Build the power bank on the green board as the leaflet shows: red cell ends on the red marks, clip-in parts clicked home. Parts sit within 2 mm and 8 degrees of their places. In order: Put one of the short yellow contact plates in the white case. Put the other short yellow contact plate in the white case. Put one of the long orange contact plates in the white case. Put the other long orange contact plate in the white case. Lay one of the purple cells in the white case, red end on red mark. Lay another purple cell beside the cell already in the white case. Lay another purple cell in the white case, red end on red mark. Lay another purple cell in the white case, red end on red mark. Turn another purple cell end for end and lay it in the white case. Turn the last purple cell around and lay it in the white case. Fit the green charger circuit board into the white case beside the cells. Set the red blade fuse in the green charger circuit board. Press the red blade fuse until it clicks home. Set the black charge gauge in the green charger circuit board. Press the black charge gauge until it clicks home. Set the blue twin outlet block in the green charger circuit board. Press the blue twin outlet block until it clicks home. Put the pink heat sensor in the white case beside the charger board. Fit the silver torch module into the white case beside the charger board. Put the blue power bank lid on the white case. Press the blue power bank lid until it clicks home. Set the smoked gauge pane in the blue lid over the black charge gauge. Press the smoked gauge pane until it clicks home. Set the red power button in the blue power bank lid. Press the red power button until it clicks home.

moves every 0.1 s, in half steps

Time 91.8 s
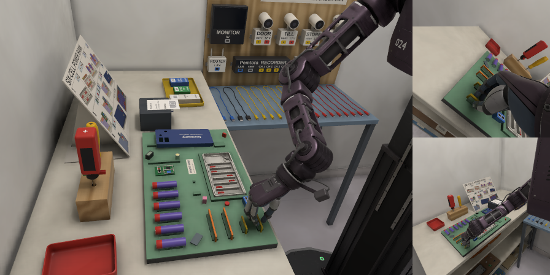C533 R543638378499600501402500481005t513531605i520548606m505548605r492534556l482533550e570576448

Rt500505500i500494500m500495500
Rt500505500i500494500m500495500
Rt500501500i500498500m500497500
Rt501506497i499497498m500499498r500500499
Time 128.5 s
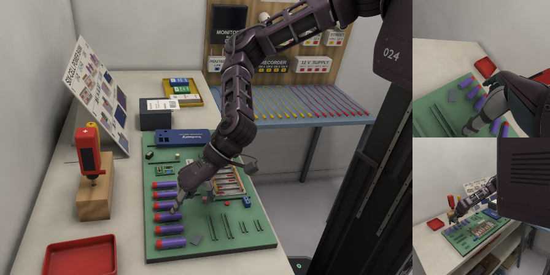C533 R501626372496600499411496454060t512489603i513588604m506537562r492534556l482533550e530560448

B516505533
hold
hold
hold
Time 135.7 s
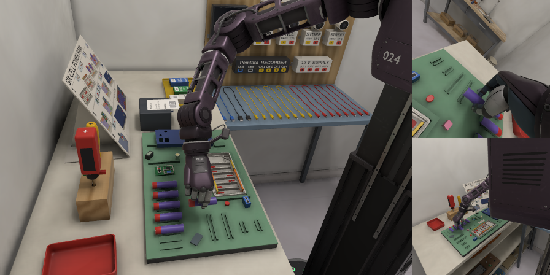C533 R508630382499600500518500402006t512525604i513550605m506537553r492535548l482535543e524549458

R577500591
R570506582
R559508569
R543514548
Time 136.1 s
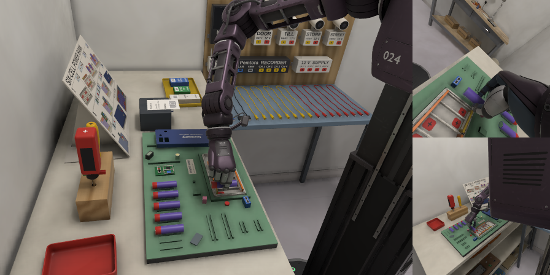C533 R521630399500600500518500402007t513525604i513551605m506538552r491535547l482535543e530545472

R527518530
R513518513
R504514504
R502508498
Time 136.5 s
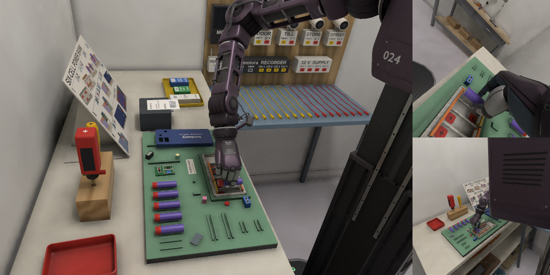C533 R526634405500600500518500402007t513525604i513551605m506538552r491535547l482535543e532545474

hold
hold
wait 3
R502498498500502500500
hold
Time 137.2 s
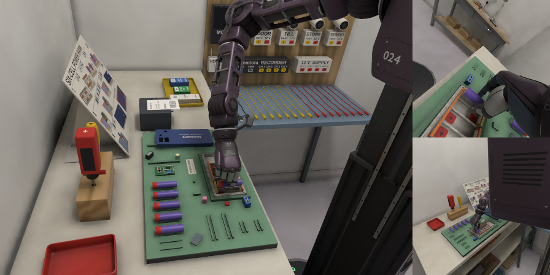C533 R526634405500600500518500402007t513525604i513551605m506538552r491535547l482535543e532545474

hold
hold
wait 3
R503502494499498510500
R503506492498494518500
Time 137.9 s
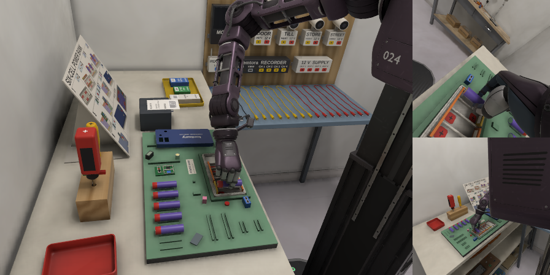C533 R526635405496600500518500402007t513525604i513551605m506538552r491535547l482535543e532545474

R505506491498494516500
R506504495499498508500
R506502497500500500500
R506502499e493496495
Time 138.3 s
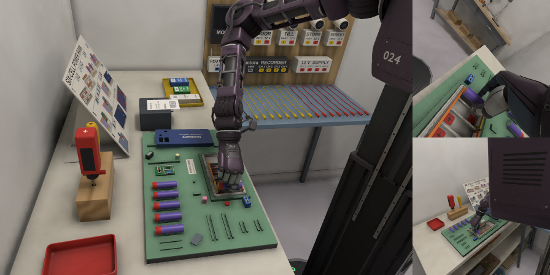C533 R526636404492600499520500402007t513525604i513551605m506538552r491535547l482535543e532546474

R504506500501500492500
R500508498503500490500
R498510496503500490500
R498508496501500492500
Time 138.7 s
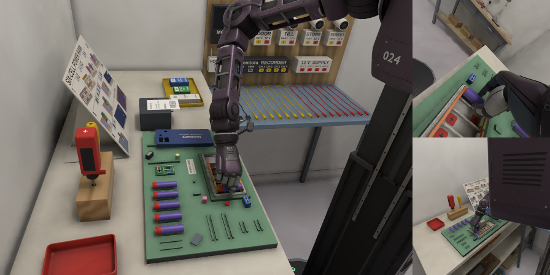C533 R526637404497600500520500402007t513525604i513551605m506538552r491535547l482535543e530546472

hold
hold
R502500500502500500500
hold
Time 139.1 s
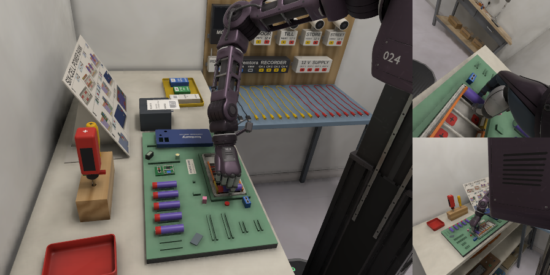C533 R526638404499600500520500402007t513525604i513551605m506538552r491535547l482535543e531547471

hold
hold
R502498498t500507498i501493498
R502496498t500501500i500499500
R502494498t500498500i500502500
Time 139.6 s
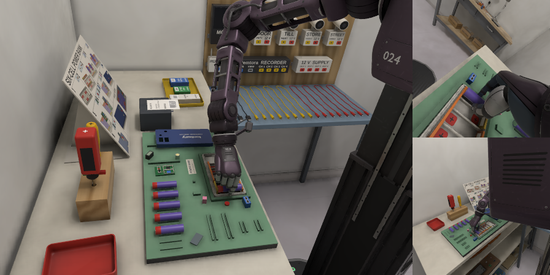C533 R526638404499600500520501402008t513524604i513551606m506538552r491535547l482535543e530547471

Rt500497500i500503500
Rt500497500
Rt500499500i499503500m500500501r500500501l500500501
R502490498i500503500m500499504r500500503l500500502
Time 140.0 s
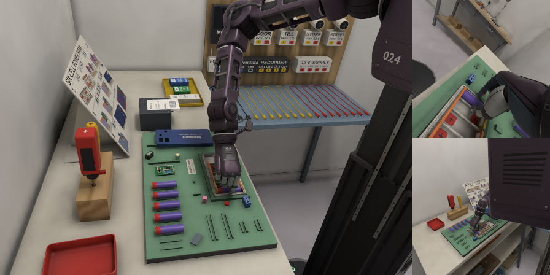C533 R526637404499600501520501402012t513522604i513554606m506538552r491535547l482535543e530546471

R502482498t500499500i500504500m500500504r500499503l500499502
R495476490m500499506r500499505l501498505
R484476479m500500503l500499503
R464478461m499500505r500500503l500500503
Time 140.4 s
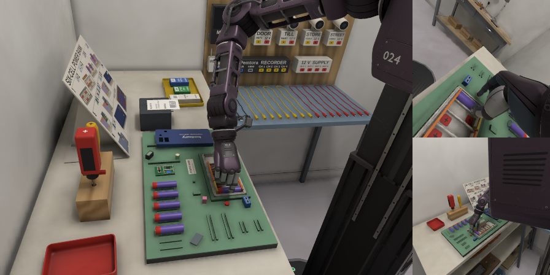C533 R525634403499600501520501402014t512521604i513558606m506537558r491534552l482533547e530544472

R444482441m500499503r500500502l500500501
R422488423m500499503l501500501e470516435
R409492410m500500502r500500502l501500501e466522415
R402496403e470528400
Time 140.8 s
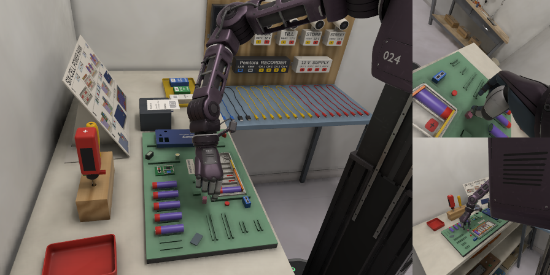C533 R511631390500600501520501402014t512521604i513559606m505536562r491534554l482533549e524547460

R405502405l500500501e478532394
R415506414e486532391
R427510427500502502500
R451514450
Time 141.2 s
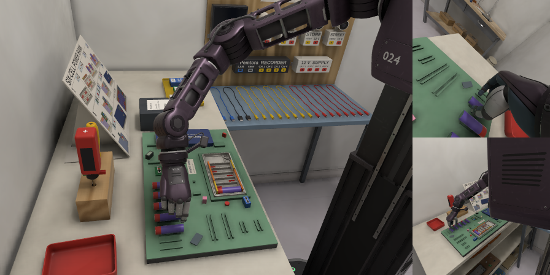C533 R494632373500600500520500402014t512521604i513559606m505537562r491534555l482533550e521553440

R469518471
R487514487
R495506494
hold
